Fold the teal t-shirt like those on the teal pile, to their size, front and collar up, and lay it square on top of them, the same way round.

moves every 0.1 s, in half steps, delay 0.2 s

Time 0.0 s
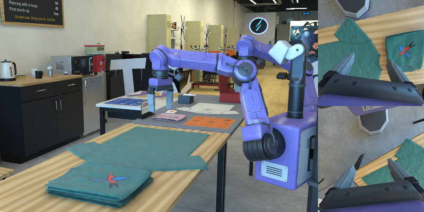C511 R603559669500600500430500428094e678535688 L503571607500600500430500428094e584530590

hold
B505500504
B517500515
B533501529
R490504505 L492506503 B547502541
B554502546
L494504500 B554502545
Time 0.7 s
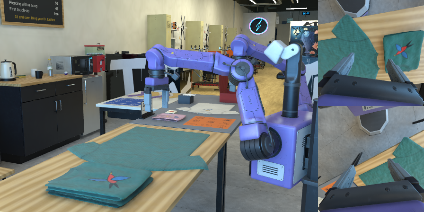C511 R593559672499600500435500424094e670535694 L496570605499600500435500424094e579530592

B547502540
B534501530
B517500514
L506496500
hold
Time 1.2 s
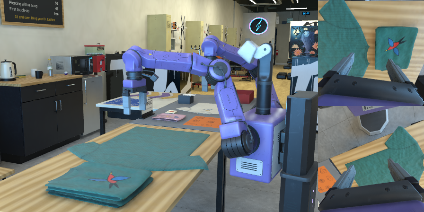C511 R562560679501600500446500416094e634535712 L476571599501600500446500416094e560530597

L506496500
hold
R496502502
hold
hold
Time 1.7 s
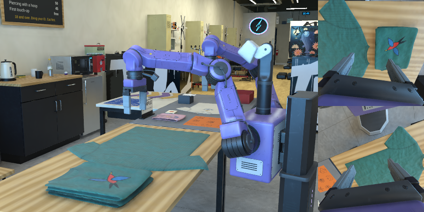C511 R563559679500600500446500416094e633535713 L477571599500600500446500416094e559530598

hold
hold
hold
hold
hold
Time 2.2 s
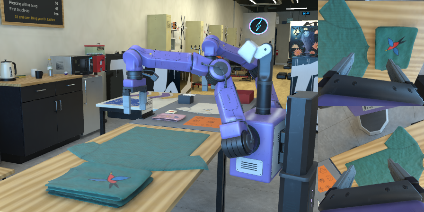C511 R563559679500600500446500416094e633535713 L477571599500600500446500416094e559530598

hold
R500494500e500494500 L500494500e500494500
R500484500e500484500 L500484500e500484500
R500470500e500470500 L500470500e500470500
R500456500e500456500 L500456500e500456500
R500444500e500446498 L500444500e500446498
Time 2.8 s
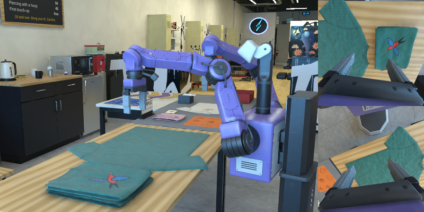C511 R563559679500600500446500416094e633535713 L477570599500600500446500416094e559530598

R500434500e500440494 L500434500e498442496
R500434500e500440494 L500432500e498442496
R500438500e500442496 L500436500e500444498
R502442500e500444498 L500442498e500444500
R500442500e500444500 L500444500e500444500
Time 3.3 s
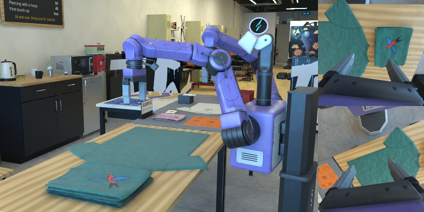C511 R563548679500600500446500416094e633524712 L477559599500600500446500416094e559520597

R500442500e500444500 L500444500e500444500
R500444500e500444500 L500444500e500444500
R500444500e500444500 L500444500e500444500
R500446500e500444502 L500446500e500444500
R500444500e500444500 L500444500e500442500
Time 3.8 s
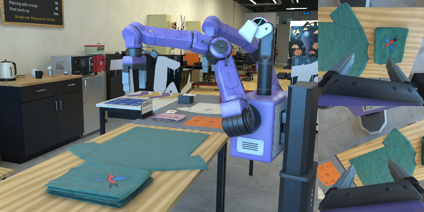C511 R563536679500600500446500416094e633513712 L477547599500600500446500416094e559509597

R500442500e500444500 L500442500e500442500
R502442500e500442500 L500442500e500442500
R502442498e500442500 L502442500e500442500
R500444498e500444500 L502444500e502442500
R500446500e500444502 L500446500e502444500
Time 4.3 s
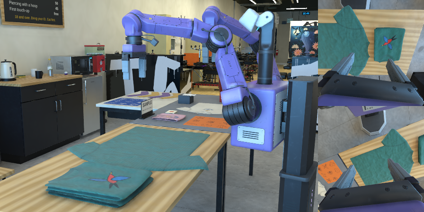C511 R563524679500600500446500416094e633502712 L477536599500600500446500416094e559497597

R500446500e500444502 L500446500e500444500
R500444500e500444500 L500444500e500444500
R500442500e500444500 L500442500e500444500
R500444500e500444500 L500444500e500444500
R500450500e500446504 L500450498e502444502
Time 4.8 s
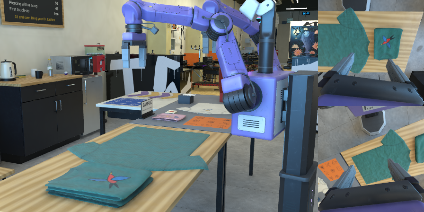C511 R563513679500600500446500416094e633490712 L477525599500600500446500416094e559486597

R500460500e499452508 L500460498e502448506
R500472500e500464506 L500472500e502462506
hold
hold
hold
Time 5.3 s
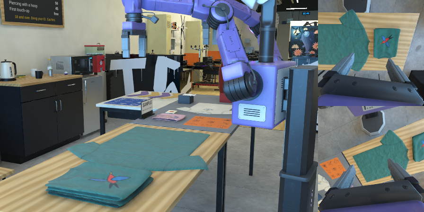C511 R563504679500600500446500416094e633480713 L477515599500600500446500416094e559475598

hold
R501514508500512500460 L504522504500498500460
R503532516500522500460 L507546511500498500460
R504548526500532500460 L511570517500496500460e517504515
R504554530500536500489 L513580521500496500480e519502511
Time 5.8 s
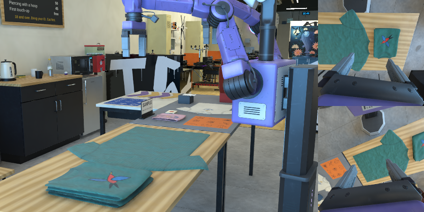C511 R563504679500600500443500417070e633479713 L477516599500600500446500416079e560474598

R504556532500540500500 L515586521500494500500e518498503
R502558530500540500500 L517590521500494500500e514494495
R502560530500542500500 L519594521500494500500e511490485
R502562532500542500500 L521596521500494500500e505490478
R504564534500544500500 L522596524e502490476
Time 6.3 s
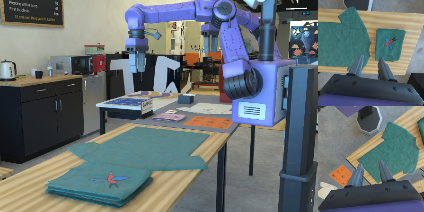C511 R564515685500600500424500435044e636484720 L480533603500600500449500414044e563475600

R504564536500544500500 L526596524498496498500e499494484
R504566536500546500500 L530596524498494498500e495494486
R504568536500546500500 L532596524e493498491
R504570536500546500500 L534596524500494498500e489498489
R504570536500548500500 L536594524500494498500e486500495
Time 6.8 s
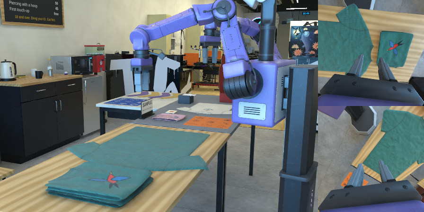C511 R564528692500600500408500461044e638490726 L485553608501600499452500412044e563473597

R504570536500548500500 L539592523e486502499
R506572536500550500500 L543590523498496498500e482502499
R505574538500550500500 L545586521498496498500e484506503
R505572540500550500500 L547582521498496496500e483508509
R503574538500550500500 L549578519498496496500e482508505
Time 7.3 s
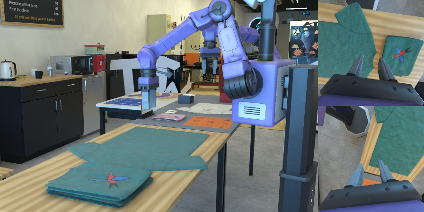C511 R565543699500600500400500494044e641497732 L492572613503600499456500410044e561473596

R503574538502550500500 L549576517498496496500e480506505
R503576538502552500500 L551572517
R503574540502552500500 L551570515500496496500
R505576540500552500500 L553566514500496496500
R505576540500552500500 L555562514498496496500e479510509
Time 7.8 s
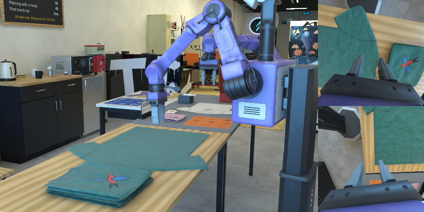C511 R566558707500600500404500529044e644504736 L502587616505600497458500409044e557475597

R505576540500550500500 L555558512498498496500e482510507
R503574540500552502500 L555556512498498496500e483510509
R503574538500552502500 L556552508498498496500
R503576538500552500500 L554550508498498496500
R505576538500550500500 L554546506498498496500
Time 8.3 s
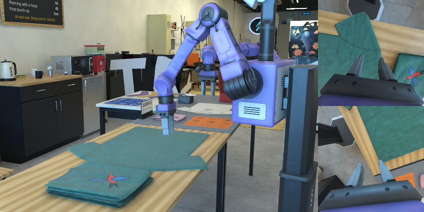C511 R567573716500600500421500561044e646511740 L513600619508600496460500408044e554477600

R505576540500550500500 L552544505
R503574540502550500500 L552544503498500496500
R503572538502550500500 L550542503498500496500
R503572538502550500500 L550540501
R504572536500548500500 L546538501500498496500
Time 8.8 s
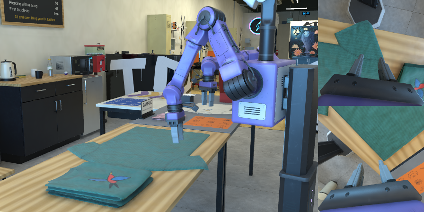C511 R568589724500600500447500585044e648518742 L523609620510599495461500408044e552480604

R504570536500548500500 L544536499500498496500
R504570536500546500500 L542536499
R504568536502546500500 L540534497498500496500
R504568536502546500500 L538534497
R504566534500546502500 L536532496
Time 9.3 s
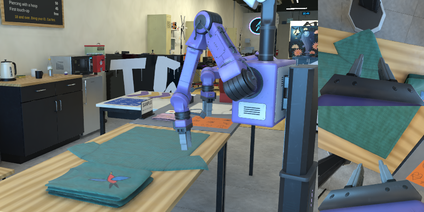C511 R568603731501600500478501598044e647524744 L532617620513599495462500408044e549483607

R504564534500544502500 L534532496500500498500
R504562532500542502500 L530530496500500498500
R504560532500542500500 L528528496
R504560532500540500500 L526528496500500498500
R504558530500540500500 L522526495
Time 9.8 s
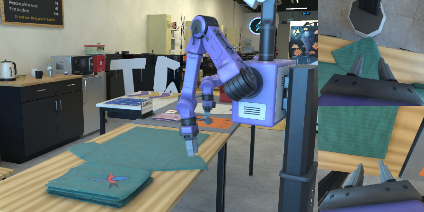C511 R569616738500600500509500600044e646528745 L539623619515599494461500408044e546487611

R504556530502538500500 L520524495498500498500
R502552526502536500500 L518522495
R503536518
R501520510500514500500
L502502498
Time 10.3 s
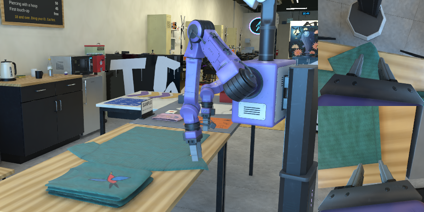C511 R570628744500600500535500594044e644533745 L544628618516599493461500408044e544491613

hold
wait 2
L500502500
R500504498 L500506502
R498508498 L500510502
R498512498 L500512504
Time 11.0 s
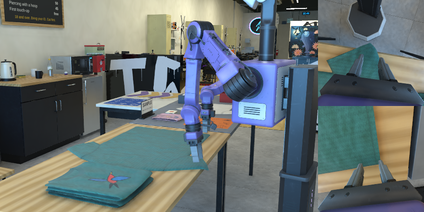C511 R570629745500600500539500592044e643533746 L544629618516598493461500408044e543492614

R498514498 L500512504
R498514498 L500514504
R500514498 L502514504
R500514498 L502514504
R500516498 L500514504502500500500
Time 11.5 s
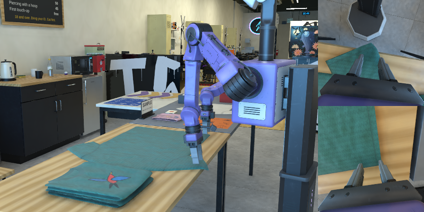C511 R570631744500600500539500592044e642534746 L544631619516598493461500408044e542494615

R498514498 L500512504
R498512498 L500512502
R498508498 L500508502
hold
hold
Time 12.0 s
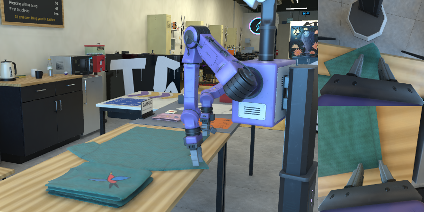C511 R569634744500600500539500592044e641535746 L544634620516599494461500408044e540496616

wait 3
R500502500 L500502500
R500504500 L500504500
R500506500
R500506500 L500506500
R500506500
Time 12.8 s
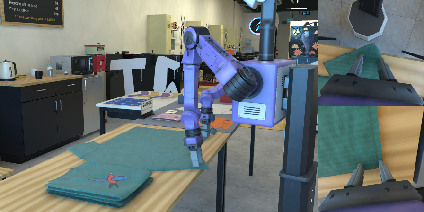C511 R569635744500600500539500592044e640535746 L544635620516599494461500408044e539497617

R500506500 L502506498
R500506500 L502506498
R500506500
hold
hold
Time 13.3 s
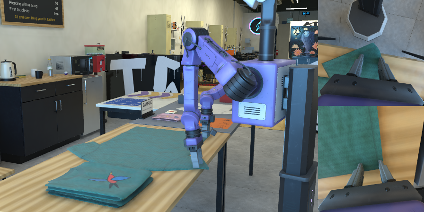C511 R569636744500600500539500592044e640536746 L544636620516599494461500408044e539498617

R500504498500500500494 L500504500500500498494
R498506496
R497504492500500500494 L498504502500500498494
R497504490 L498504504
R495506488498500500494 L498504506498500500494
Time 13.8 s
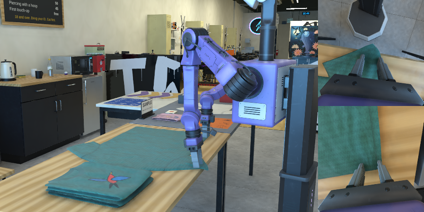C511 R569637744500600500539500592034e640536746 L544636620516599494461501408033e538498617

R495504486 L495504508
R495504486498500500494 L495506508500500500494
R497506488
R497506490500500500494 L496504504500500500494
hold
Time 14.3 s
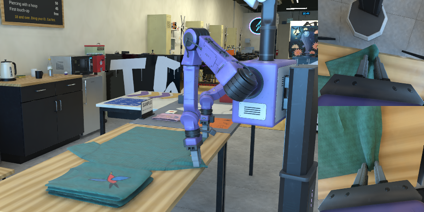C511 R568636741500600500539500592022e639536746 L544636621516599494461500408021e539498618

R498504496500498500494 L498504502500500500494
hold
R500506500498500498496 L500506500500500498497
L500504500
R500506500498500498497 L500504500500500498497
